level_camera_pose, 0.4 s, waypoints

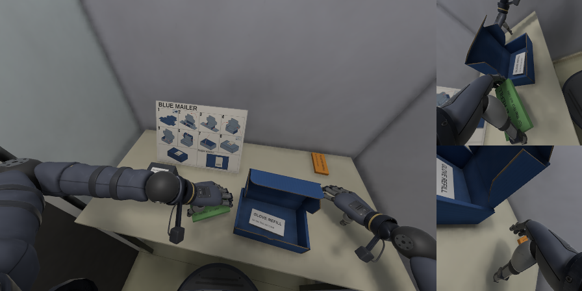R 418 581 233, 12 93 34, -45 -25 86, 96, tips 15 -12 123, 21 106 124, 4 106 125, -13 106 122, -28 104 102. L -26 522 204, -2 100 8, -97 0 -24, 96, tips 16 22 118, 21 -115 118, 4 -114 122, -12 -113 118, -28 -107 101. Base. Camera 648, 0 73 69, 100 0 0
R605645308512593534455475586096t500500500i500500500m500500500r500500500l500500500 L494631301498600508403500476096t500500500i500500500m500500500r500500500l500500500 B500500500

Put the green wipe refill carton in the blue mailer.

R604645308512593534455475586096t500501500 L517631290500600508400501492096t497494502i500504502m500505501r501506502l500499499
